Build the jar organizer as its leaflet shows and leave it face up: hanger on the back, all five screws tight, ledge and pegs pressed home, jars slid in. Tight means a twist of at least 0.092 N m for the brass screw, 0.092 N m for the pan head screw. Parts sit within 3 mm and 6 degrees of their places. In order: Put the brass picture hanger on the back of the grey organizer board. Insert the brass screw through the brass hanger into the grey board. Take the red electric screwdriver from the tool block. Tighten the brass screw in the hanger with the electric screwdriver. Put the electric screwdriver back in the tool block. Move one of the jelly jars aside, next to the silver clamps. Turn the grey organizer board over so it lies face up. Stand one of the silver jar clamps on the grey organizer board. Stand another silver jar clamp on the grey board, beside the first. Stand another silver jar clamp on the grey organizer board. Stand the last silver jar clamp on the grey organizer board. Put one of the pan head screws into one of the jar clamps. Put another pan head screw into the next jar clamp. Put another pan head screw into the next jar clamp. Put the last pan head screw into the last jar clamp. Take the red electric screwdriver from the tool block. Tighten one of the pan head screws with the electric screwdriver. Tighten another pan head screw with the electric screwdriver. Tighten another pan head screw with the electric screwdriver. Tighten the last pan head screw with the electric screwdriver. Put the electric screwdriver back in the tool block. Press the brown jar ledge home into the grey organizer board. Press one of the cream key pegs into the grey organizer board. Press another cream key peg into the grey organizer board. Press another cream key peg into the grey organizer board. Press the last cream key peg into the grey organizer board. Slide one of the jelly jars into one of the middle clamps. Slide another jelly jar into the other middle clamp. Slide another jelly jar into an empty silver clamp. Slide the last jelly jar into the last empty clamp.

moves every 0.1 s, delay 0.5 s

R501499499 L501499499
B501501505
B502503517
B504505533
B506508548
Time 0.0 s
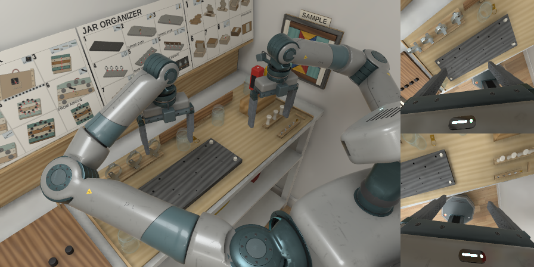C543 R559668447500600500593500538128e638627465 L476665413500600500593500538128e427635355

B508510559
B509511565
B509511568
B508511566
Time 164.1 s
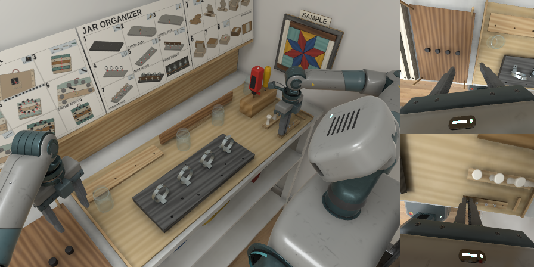C543 R587715483501600500571500571008e669644463 L414679359500600500550500586077e416631276

R451473473498500498500e450486528
R450474472498500498500
R451475471498500498500
R450476472498500499500
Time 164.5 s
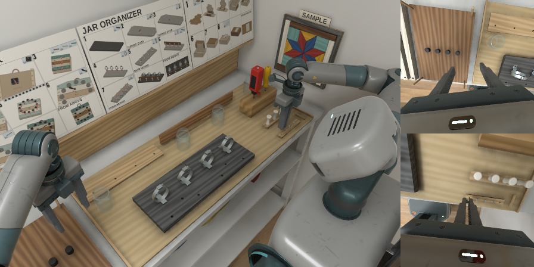C543 R583705481500600500571500570008e668643464 L414678359500600500550500586077e416631276

R449478472498500499500
R447480472
R446483472498500499500
R446486472e435486508
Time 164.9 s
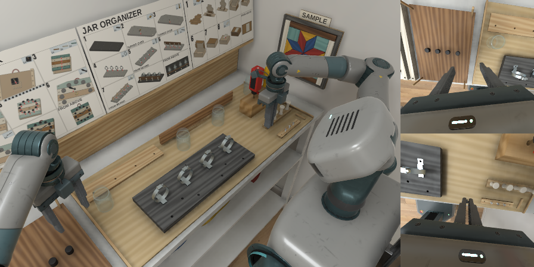C543 R566695471503600498571499570008e651639474 L414679359500600500550500586077e416631276

R446489472e435486504
R445491472e437488501
R445494473e438493498
R444497473e436494494
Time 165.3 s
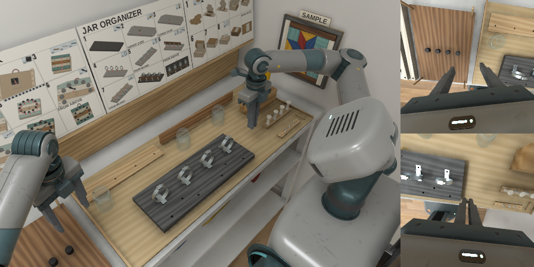C543 R547687461505600496571499570008e629634480 L414679359500600500550500586077e416631276

R445500472e437496491
R446503470e438497488
R448505468
R449507466501499502500
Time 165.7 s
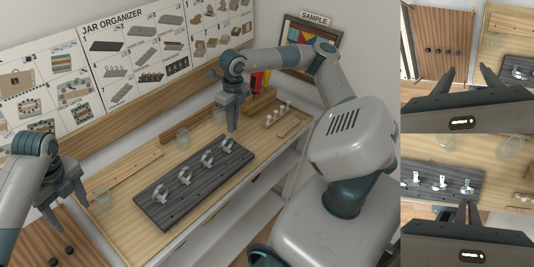C543 R527684451506600495571499570008e605628482 L414679359500600500550500586077e416630276

R451509465
R453511463501500502500
R454514462501500503500
R456516460502500503500e451506475
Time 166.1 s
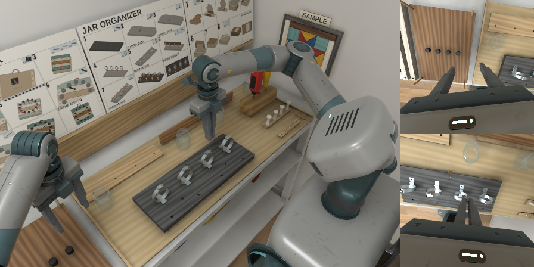C543 R506684440506600495571499570008e582626479 L414679359500600500550500586077e416630275

R458517459502500503500e452505472
R459517458502500503500
R461519458502500503500
R463520461
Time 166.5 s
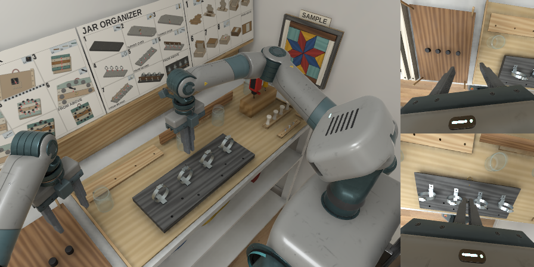C543 R488688427505600496571499570008e562627472 L414679358500600500550500586077e416630275

R469522467501500503500
R479523478
R491523489
R498515497
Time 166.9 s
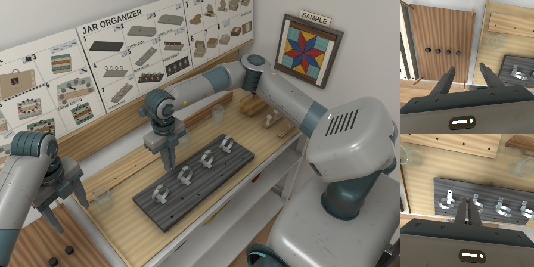C543 R473694412503600498571499570008e544629462 L414679358500600500550500586077e416630275

R501507500
hold
hold
hold
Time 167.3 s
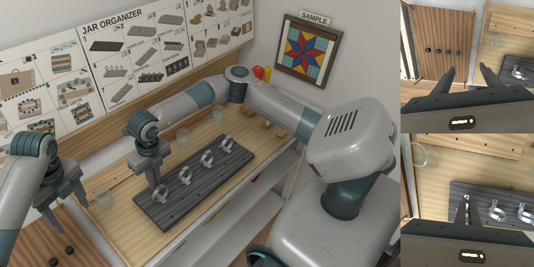C543 R462703401501600500571500570008e531633452 L414679358500600500550500586077e416630276

hold
hold
R502499501
R503499501
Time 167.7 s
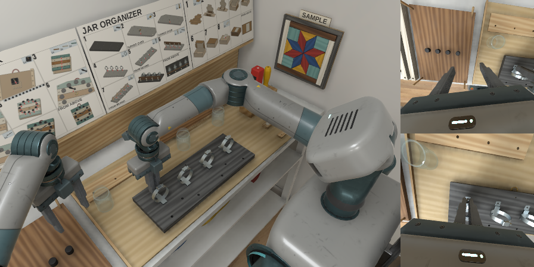C543 R462706401500600500571500570008e531636451 L414679359500600500550500586077e416630276

hold
hold
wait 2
R502501500
R502504500
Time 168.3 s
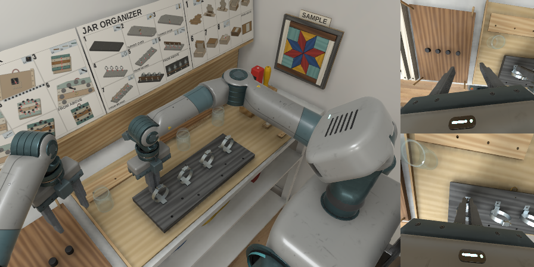C543 R462706401500600500571500570008e531636451 L414679358500600500550500586077e416630276

R502506500
R502506500
R502506500
R502506500
R501506500
R501506500
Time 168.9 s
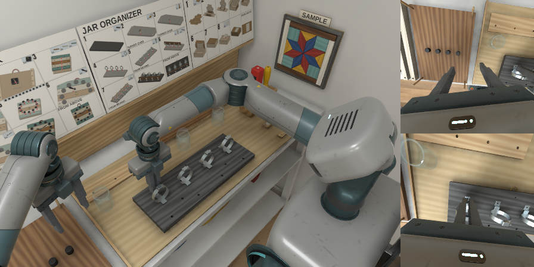C543 R462706401500600500571500570008e531636452 L414679358500600500550500586077e416630276

R501505500501500500500
hold
hold
R502499500500500500500
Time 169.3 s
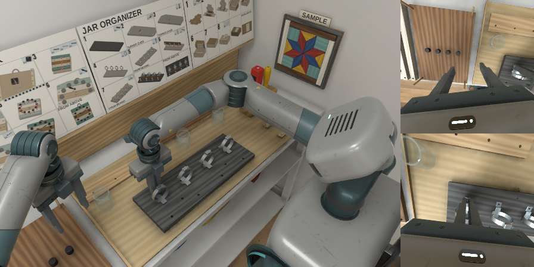C543 R462709401500600500571500570008e531638452 L414679358500600500550500586077e416630276

hold
hold
hold
hold
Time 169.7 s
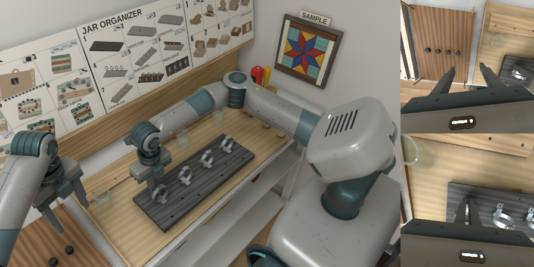C543 R462711401500600500571500570008e531639452 L414679358500600500550500586077e416630276

hold
R501498500500500500514
R501499500500500500512
R501499500
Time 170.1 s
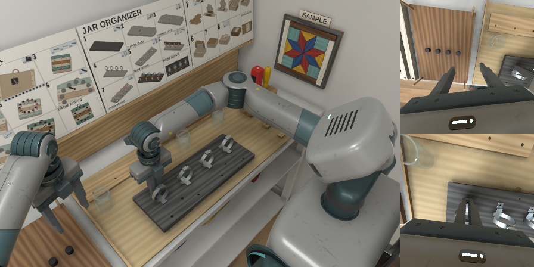C543 R462711401500600500571500570008e531639452 L414679358500600500550500586077e416630276

hold
hold
R501492500
R501482500
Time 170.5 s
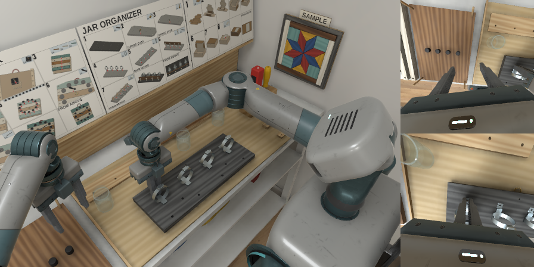C543 R462711401500600500571500570010e531639452 L414679358500600500550500586077e416630276

R504471503
R509465507
R518465518
R529469530
R537474539
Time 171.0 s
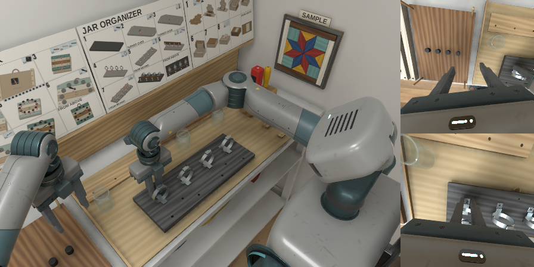C543 R462710401500600500571500570020e531639452 L414679359500600500550500586077e416630276

R540476543499500499500
R541476543
R541476543
R542477543
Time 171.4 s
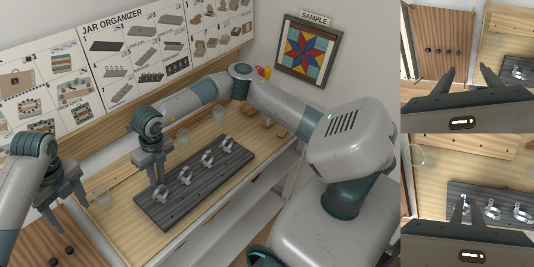C543 R466698405500600500571500570020e534632454 L414679358500600500550500586077e416630276

R543479543e547492521
R545482542499500499500e549492519
R547485541
R549489539
